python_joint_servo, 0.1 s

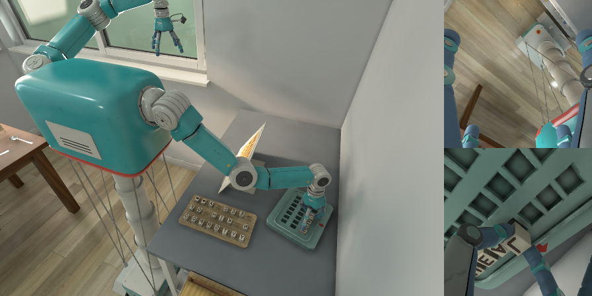R joints 4 40 53 51 13 -82 46, 183 -783 57, -5 -13 -99, -26 -95 14, 20, tips 0 -16 123, 92 0 111, 0 17 124, -92 0 111. L joints 115 24 -68 70 -67 104 -16, 418 -16 567, 0 0 -100, 0 -100 0, 126, tips 0 73 123, 73 0 123, 0 -73 123, -73 0 123. Torso joints 673. Base. Camera -476 -656 894, 70 30 -65, 39 -92 0
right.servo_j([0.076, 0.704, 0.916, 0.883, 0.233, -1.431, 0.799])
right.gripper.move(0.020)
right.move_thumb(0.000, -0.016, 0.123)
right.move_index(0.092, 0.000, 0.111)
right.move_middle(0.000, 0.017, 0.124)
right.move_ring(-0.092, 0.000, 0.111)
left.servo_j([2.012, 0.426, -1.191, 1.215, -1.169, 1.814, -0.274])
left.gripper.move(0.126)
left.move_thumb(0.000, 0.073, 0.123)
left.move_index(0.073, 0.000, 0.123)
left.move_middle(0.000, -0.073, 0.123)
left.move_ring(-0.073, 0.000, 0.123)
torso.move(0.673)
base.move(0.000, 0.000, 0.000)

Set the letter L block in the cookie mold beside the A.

right.servo_j([0.077, 0.703, 0.916, 0.863, 0.233, -1.410, 0.794])
right.gripper.move(0.005)
right.move_thumb(0.000, -0.014, 0.123)
right.move_middle(0.000, 0.014, 0.123)
right.move_ring(-0.093, 0.000, 0.111)
